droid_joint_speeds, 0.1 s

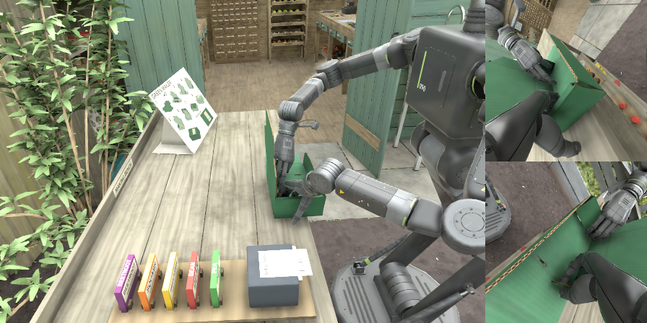R joints 62 36 -83 90 71 -51 -48, 489 -103 883, 34 -18 -92, -5 98 -21, 37, tips 12 36 125, 21 46 116, 0 131 118, -13 115 119, -28 95 107. L joints 35 39 -50 98 61 -53 -54, 477 133 884, 40 7 -91, -9 100 4, 70, tips 15 -5 124, 22 -91 125, 4 -89 125, -13 -89 122, -27 -91 109. Torso joints 394. Base. Camera 589 888 1519, 3 -86 -51, -100 0 -5

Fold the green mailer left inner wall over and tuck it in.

[0.00, 0.00, 0.00, -0.01, 0.01, 0.00, -0.01, 0.77, 0.000, 0.000, 0.000, 0.000, 0.000, 0.000, 0.000, 0.000, 0.000, 0.000, 0.000, 0.000, 0.000, 0.000, 0.000, 0.00, -0.01, 0.00, -0.01, 0.00, 0.00, -0.01, 0.28, 0.000, 0.000, 0.000, -0.012, 0.006, 0.001, 0.000, 0.000, 0.000, 0.000, 0.000, 0.000, 0.000, 0.000, 0.000, 0.000, 0.000, 0.000, 0.00]
